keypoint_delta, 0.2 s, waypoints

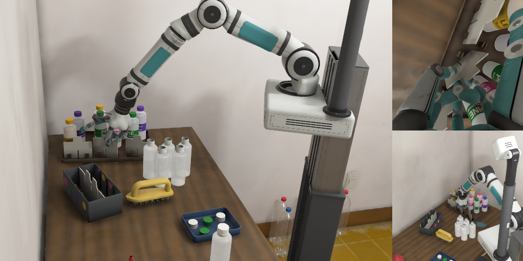R -287 780 1570, -31 95 10, 31 0 95, 18, tips 0 -15 147, 112 -36 129, 11 15 146, -11 15 146, 20 7 93. Base. Camera 854, 3 41 91, 100 -6 0

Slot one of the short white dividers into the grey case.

R500500500506500518494500483t500518493i500500500m493490495r507490495l500500500
